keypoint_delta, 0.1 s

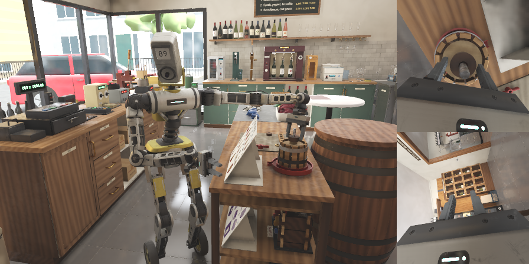R 81 502 1116, 59 0 -80, 1 100 0, 35. L 511 456 1429, -18 97 -16, -67 0 74, 68. Base. Camera 645, -1 28 96, 100 2 0

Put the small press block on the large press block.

R500500500 L500497500 B500500500
